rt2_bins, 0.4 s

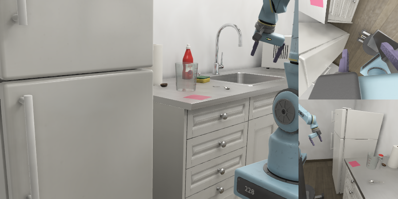R -152 -336 230, -3 -39 -92, -66 70 -28, 72. Base. Camera 858 489 309, -54 -82 -20, -84 55 0

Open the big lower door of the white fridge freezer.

0 177 120 124 127 132 150 89 128 128 128
